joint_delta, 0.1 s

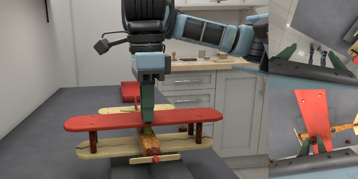R joints 139 27 -96 90 -76 91 78, 545 -117 146, 0 0 -100, -27 -96 0, 24. L joints 145 42 -90 113 -69 97 -108, 445 169 202, 0 0 -100, 0 -100 0, 110. Torso joints 325. Base. Camera 713 254 288, -35 -91 -22, -93 36 -3

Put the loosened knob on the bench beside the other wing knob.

R487502520503487514231476 L500500500501500499501500 B500500500
